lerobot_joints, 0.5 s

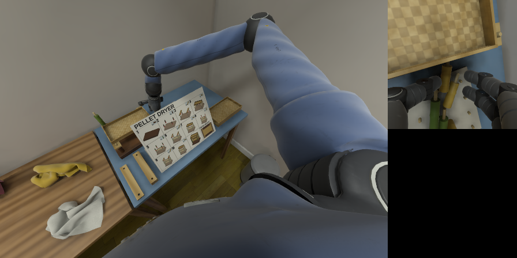R joints 95 25 -105 108 -64 -17 165, 778 17 861, 32 15 -94, 94 7 33, 37, tips 0 -30 176, 15 29 178, -15 29 178. Torso joints 666. Base. Camera 127 -29 1474, 57 -20 -80, -33 -94 0
{"j1.pos": 94.7, "j2.pos": 25.4, "j3.pos": -105.2, "j4.pos": 108.1, "j5.pos": -64.5, "j6.pos": -17.4, "j7.pos": 164.6, "grip.pos": 24, "thumb_x.pos": 0.0, "thumb_y.pos": -30.3, "thumb_z.pos": 176.1, "index_x.pos": 15.2, "index_y.pos": 29.2, "index_z.pos": 177.7, "middle_x.pos": -15.2, "middle_y.pos": 29.3, "middle_z.pos": 177.9, "t1.pos": 666.4, "forward.pos": 0.0, "left.pos": 0.0, "turn_left.pos": 0.0}

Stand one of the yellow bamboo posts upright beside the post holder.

{"j1.pos": 92.8, "j2.pos": 25.3, "j3.pos": -105.8, "j4.pos": 107.0, "j5.pos": -62.1, "j6.pos": -18.6, "j7.pos": 163.2, "grip.pos": 24, "thumb_x.pos": 0.0, "thumb_y.pos": -30.7, "thumb_z.pos": 176.1, "index_x.pos": 15.2, "index_y.pos": 29.3, "index_z.pos": 177.7, "middle_x.pos": -15.2, "middle_y.pos": 28.8, "middle_z.pos": 177.9, "t1.pos": 677.7, "forward.pos": 0.0, "left.pos": 0.1, "turn_left.pos": 0.0}
